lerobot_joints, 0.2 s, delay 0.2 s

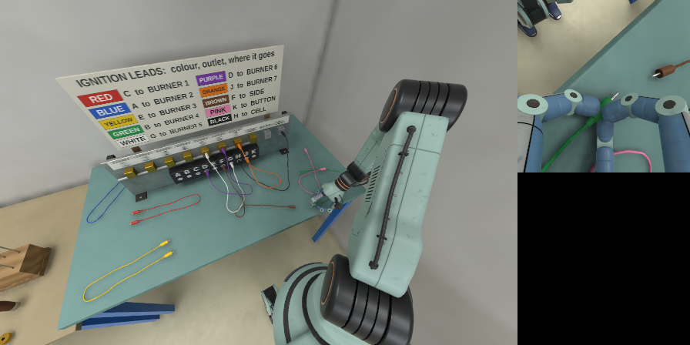R joints 48 46 113 39 48 -109, 289 -202 827, 6 54 -84, 89 35 28, 7, tips 0 -13 133, 6 4 127, -11 8 133. Torso joints 301. Base. Camera 40 181 1547, 57 -24 -78, -38 -92 0
{"j1.pos": 48.3, "j2.pos": 46.4, "j3.pos": 113.3, "j4.pos": 39.1, "j5.pos": 48.1, "j6.pos": -109.2, "grip.pos": 5, "thumb_x.pos": 0.0, "thumb_y.pos": -13.1, "thumb_z.pos": 132.6, "index_x.pos": 6.2, "index_y.pos": 3.8, "index_z.pos": 127.3, "middle_x.pos": -11.0, "middle_y.pos": 8.0, "middle_z.pos": 132.7, "t1.pos": 300.9, "forward.pos": 0.0, "left.pos": 0.0, "turn_left.pos": 0.0}

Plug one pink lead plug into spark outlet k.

{"j1.pos": 48.2, "j2.pos": 46.4, "j3.pos": 113.3, "j4.pos": 39.1, "j5.pos": 48.0, "j6.pos": -109.2, "grip.pos": 9, "thumb_x.pos": 0.0, "thumb_y.pos": -17.3, "thumb_z.pos": 132.8, "index_x.pos": 9.1, "index_y.pos": 5.3, "index_z.pos": 127.3, "middle_x.pos": -14.1, "middle_y.pos": 9.7, "middle_z.pos": 132.8, "t1.pos": 300.9, "forward.pos": 0.2, "left.pos": 0.0, "turn_left.pos": 0.0}
